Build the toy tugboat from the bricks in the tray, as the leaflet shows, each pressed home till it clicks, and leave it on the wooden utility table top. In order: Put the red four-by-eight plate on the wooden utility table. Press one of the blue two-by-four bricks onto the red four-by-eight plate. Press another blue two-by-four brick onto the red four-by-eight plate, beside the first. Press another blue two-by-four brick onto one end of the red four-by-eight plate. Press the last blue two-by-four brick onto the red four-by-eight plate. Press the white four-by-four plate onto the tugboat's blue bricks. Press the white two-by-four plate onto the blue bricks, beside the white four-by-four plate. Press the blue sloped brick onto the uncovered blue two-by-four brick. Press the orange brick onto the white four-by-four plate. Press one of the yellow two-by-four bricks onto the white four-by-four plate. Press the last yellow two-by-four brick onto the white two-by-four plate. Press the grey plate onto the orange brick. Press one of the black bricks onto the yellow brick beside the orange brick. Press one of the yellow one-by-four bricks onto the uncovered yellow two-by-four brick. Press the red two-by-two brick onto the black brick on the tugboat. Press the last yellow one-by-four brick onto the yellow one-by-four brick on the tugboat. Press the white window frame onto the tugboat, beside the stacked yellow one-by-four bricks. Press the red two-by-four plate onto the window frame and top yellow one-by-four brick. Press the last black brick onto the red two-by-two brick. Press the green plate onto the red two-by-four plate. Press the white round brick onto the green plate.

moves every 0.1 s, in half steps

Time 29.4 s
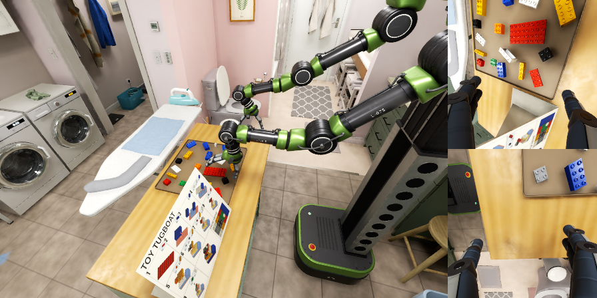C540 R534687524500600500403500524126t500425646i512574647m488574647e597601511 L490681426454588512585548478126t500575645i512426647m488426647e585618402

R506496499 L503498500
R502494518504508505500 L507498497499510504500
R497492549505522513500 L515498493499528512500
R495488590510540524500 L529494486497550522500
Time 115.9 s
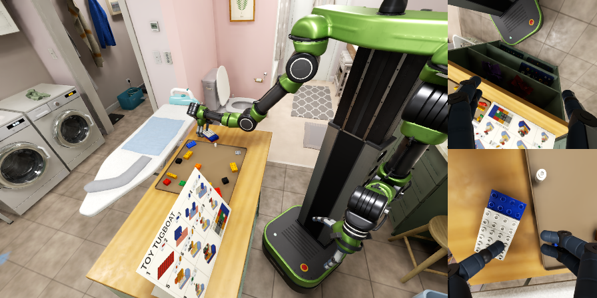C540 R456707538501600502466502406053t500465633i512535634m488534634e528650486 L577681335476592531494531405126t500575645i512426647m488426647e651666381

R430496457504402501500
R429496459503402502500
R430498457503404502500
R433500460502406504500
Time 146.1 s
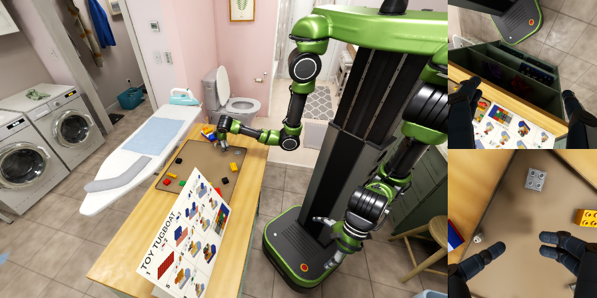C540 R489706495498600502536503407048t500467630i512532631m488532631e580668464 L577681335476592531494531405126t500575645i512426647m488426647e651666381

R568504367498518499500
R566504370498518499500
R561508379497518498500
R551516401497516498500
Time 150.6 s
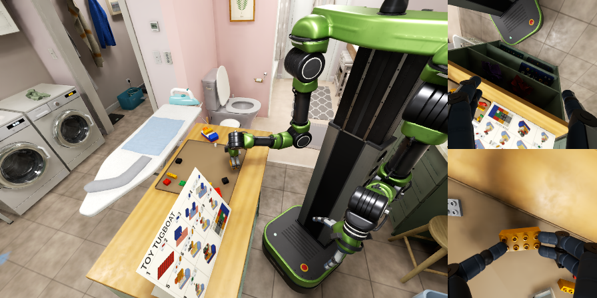C540 R504709464500600501521501402044t500469629i512530630m488530631e591667467 L578681335476592531494531405126t500575645i512426647m488426647e651666381

R496478512500510500500
R489458529500520500500t500511496i500492498m500492497
R474452560500532500500
R459462591500542500500t500512495i500491497m500491497
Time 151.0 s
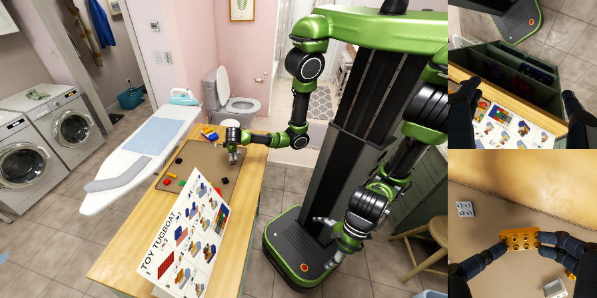C540 R502703470500600501510501400044t500469629i512530631m488530631e588667466 L578681335476592531494531405126t500575645i512426647m488426647e651666381

R446476617500548500500
R441488627500552500500t500513494i500490496m500490496
R440492632502552501500
R440494632503552500500
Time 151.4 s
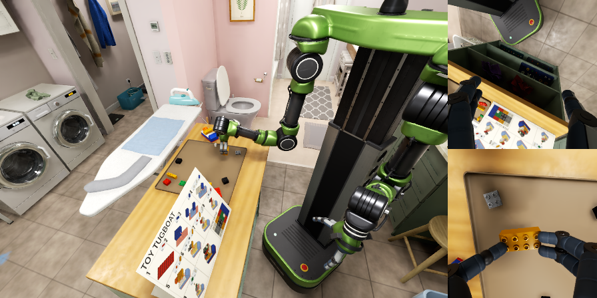C540 R492701490500600500481500402044t500469629i512530631m488530631e574668464 L577681335476592531494531405126t500575645i512426647m488426647e651666381

R442496630503550500500t500514494i500488496m500488496
R442496630502550501500
R442494630502550504500
R442492630504552508500
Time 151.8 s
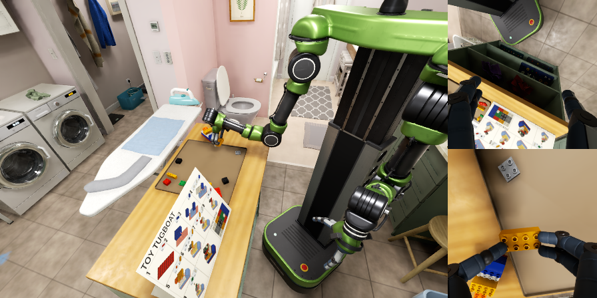C540 R482701511500600501455501411044t500469629i512530631m488530631e557665470 L577681335476592531494531405126t500575645i512426647m488426647e651666381

R443492629504552508500
R443494629504552505500
R445494625502550501500
R447496619500546500500
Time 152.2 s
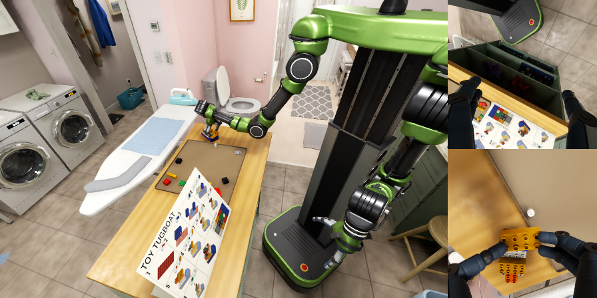C540 R472701531498600502431500428044t500469629i512530631m488530631e541658480 L577681335476592531494531405126t500575645i512426647m488426647e651666381

R458500597498538499500
R468506573498530496500
R481516543498518496500
R492522521
